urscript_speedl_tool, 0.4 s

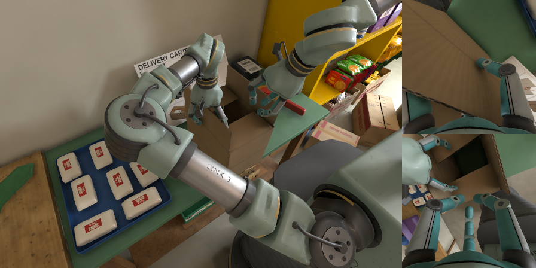R 154 407 430, -30 93 21, 87 36 -34, 20, tips 0 -18 147, 16 9 147, -16 9 147. L 10 521 482, 1 100 0, -96 1 -27, 102, tips 0 26 148, 66 -38 146, -65 -38 146. Base. Camera 733, -1 78 63, 100 2 0

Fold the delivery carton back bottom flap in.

speedl(in_tool([0.084, -0.012, 0.008, 0.18, -0.30, -0.41]), a=5) # right
rq_move(170) # right
set_thumb([0.000, -0.039, 0.000]) # right
set_index([0.035, 0.020, 0.000]) # right
set_middle([-0.036, 0.020, 0.000]) # right
speedl(in_tool([0.001, 0.001, 0.000, 0.00, 0.00, 0.00]), a=5) # left
rq_move(74) # left
set_thumb([0.000, 0.000, 0.000]) # left
set_index([0.000, 0.000, 0.000]) # left
set_middle([0.000, 0.000, 0.000]) # left
set_base([0.000, 0.000, 0.000])
